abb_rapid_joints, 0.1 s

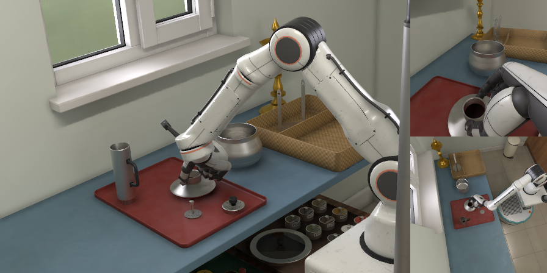R joints -17 35 105 -89 53 160, 741 33 54, 57 4 -82, 8 -100 0, 30, tips 22 31 176, 22 101 178, 9 62 99, -14 57 89, -30 57 80. Torso joints 468. Camera -629 1104 951, 70 -58 -41, -66 -75 -8
MoveAbsJ [-16.8,34.9,105.1,-89.4,52.6,159.6], vmax, fine, tool0;
g_MoveTo 29.6;
Set_thumb [21.5,30.6,176.5];
Set_index [22.2,101.0,177.8];
Set_middle [8.9,61.8,98.8];
Set_ring [-13.7,56.7,88.9];
Set_little [-29.8,56.5,79.6];
Set_torso [468.0];

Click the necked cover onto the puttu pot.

MoveAbsJ [-16.7,33.1,105.2,-88.0,53.1,157.2], vmax, fine, tool0;
g_MoveTo 14.3;
Set_thumb [24.6,67.3,165.5];
Set_index [27.0,64.5,165.8];
Set_middle [8.9,61.8,94.8];
Set_ring [-13.7,57.7,84.8];
Set_little [-29.8,57.5,76.6];
